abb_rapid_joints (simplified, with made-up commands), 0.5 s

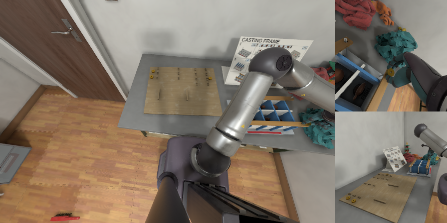R joints 22 54 -68 89 70 41 -30, 318 -542 117, 0 2 -100, 21 -98 -2, 20, tips 14 30 124, 25 64 125, 6 66 125, -10 42 57, -22 41 52. Torso joints 607. Base. Camera 5 161 672, 44 6 -90, 14 -99 0
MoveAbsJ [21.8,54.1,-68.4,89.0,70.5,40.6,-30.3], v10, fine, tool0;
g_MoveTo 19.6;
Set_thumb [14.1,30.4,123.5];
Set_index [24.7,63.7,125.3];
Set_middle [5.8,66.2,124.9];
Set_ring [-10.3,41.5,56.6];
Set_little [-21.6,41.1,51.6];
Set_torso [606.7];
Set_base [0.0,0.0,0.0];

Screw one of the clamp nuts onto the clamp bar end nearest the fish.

MoveAbsJ [19.1,78.9,-92.3,68.9,50.4,74.3,56.4], v200, fine, tool0;
g_MoveTo 3.3;
Set_thumb [16.2,39.4,121.5];
Set_index [22.5,57.1,123.4];
Set_middle [6.0,57.3,122.2];
Set_ring [-10.3,43.5,55.6];
Set_little [-21.6,42.1,50.7];
